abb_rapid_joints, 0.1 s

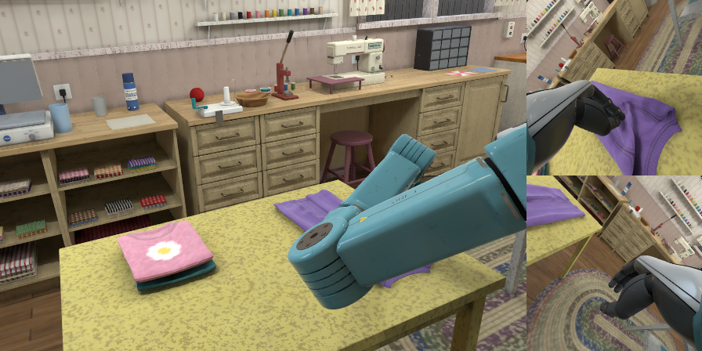R joints 27 33 -16 132 26 -102 32, 451 -241 139, 0 0 -100, 100 3 0, 31, tips 15 23 124, 21 70 125, 4 70 126. L joints 49 42 -58 125 33 -78 42, 449 119 88, 1 1 -100, -90 43 0, 0, tips 12 -46 121, 23 -48 125, 3 -52 126. Torso joints 299. Base. Camera -149 694 547, 84 -39 -38, -44 -90 -5
T_ROB_R: MoveAbsJ [26.6,33.1,-15.6,132.2,26.2,-101.8,32.0], vmax, fine, tool0;
T_ROB_R: g_MoveTo 31.3;
T_ROB_R: Set_thumb [14.9,23.5,124.2];
T_ROB_R: Set_index [21.0,69.8,125.0];
T_ROB_R: Set_middle [4.0,69.8,125.5];
T_ROB_L: MoveAbsJ [48.6,41.5,-57.9,124.5,33.0,-77.6,42.4], vmax, fine, tool0;
T_ROB_L: g_MoveTo 0.0;
T_ROB_L: Set_thumb [11.7,-46.3,120.5];
T_ROB_L: Set_index [23.4,-47.8,124.9];
T_ROB_L: Set_middle [2.6,-51.8,126.5];
Set_torso [298.8];
Set_base [0.0,0.0,0.0];

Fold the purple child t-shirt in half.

T_ROB_R: MoveAbsJ [26.8,33.0,-15.8,132.2,26.0,-102.1,32.1], vmax, fine, tool0;
T_ROB_R: g_MoveTo 31.4;
T_ROB_R: Set_thumb [15.0,23.4,124.2];
T_ROB_R: Set_middle [4.0,69.9,125.5];
T_ROB_L: MoveAbsJ [48.5,41.8,-57.8,124.6,33.1,-77.3,42.4], vmax, fine, tool0;
T_ROB_L: Set_thumb [11.9,-45.7,121.1];
T_ROB_L: Set_index [23.8,-49.5,125.6];
T_ROB_L: Set_middle [3.2,-50.3,125.9];
Set_base [20.5,40.5,0.1];
